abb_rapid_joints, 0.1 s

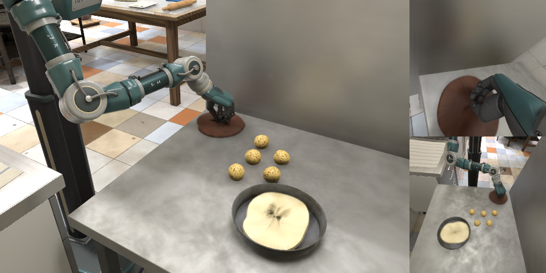R joints 28 13 -63 92 10 -62 39, 473 124 18, -1 5 -100, 89 46 1, 0, tips 19 39 121, 29 54 124, 6 53 123, -9 41 57, -21 40 52. Torso joints 815. Camera 757 -825 573, -28 80 -53, 94 34 0
MoveAbsJ [28.2,12.7,-62.8,92.3,10.3,-62.3,39.3], vmax, fine, tool0;
g_MoveTo 0.0;
Set_thumb [18.8,39.4,121.3];
Set_index [28.5,53.7,124.1];
Set_middle [6.2,53.4,123.3];
Set_ring [-9.4,40.7,57.5];
Set_little [-21.3,40.4,52.3];
Set_torso [814.8];

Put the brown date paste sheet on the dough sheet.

MoveAbsJ [27.9,12.7,-63.0,91.7,10.2,-62.1,39.3], vmax, fine, tool0;
Set_thumb [20.7,72.1,103.7];
Set_index [19.8,36.5,116.2];
Set_middle [4.3,35.0,113.6];
Set_ring [-9.9,41.5,56.4];
Set_little [-21.1,40.8,51.6];
